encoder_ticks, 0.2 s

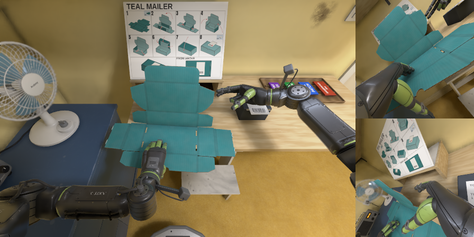R joints 47 48 -45 73 128 -57 18, 551 -182 1005, -28 94 -22, 95 23 -23, 96, tips 15 -13 123, 24 106 124, 6 106 125, -10 40 66, -21 39 60. L joints 35 34 -88 128 -26 -89 85, 384 58 849, 43 -3 -90, -90 6 -43, 96, tips 15 13 123, 21 -106 124, 4 -107 125, -13 -107 121, -28 -104 102. Torso joints 443. Base. Head 0 49. Camera 100 -2 1410, 66 0 -75, 0 -100 0
2584,2591,1541,2884,3500,1396,2252,96,15,-13,123,24,106,124,6,106,125,-10,40,66,-21,39,60,2445,2434,1049,3499,1752,1037,3017,96,15,13,123,21,-106,124,4,-107,125,-13,-107,121,-28,-104,102,443,0,0,2048,2049,2602

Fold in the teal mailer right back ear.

2614,2586,1516,2878,3445,1410,2260,92,15,-5,124,24,95,125,6,98,125,-10,40,66,-21,39,59,2467,2433,1092,3513,1875,1027,2978,87,15,0,125,21,-96,126,4,-95,126,-13,-99,121,-28,-99,105,443,0,0,2048,2050,2602
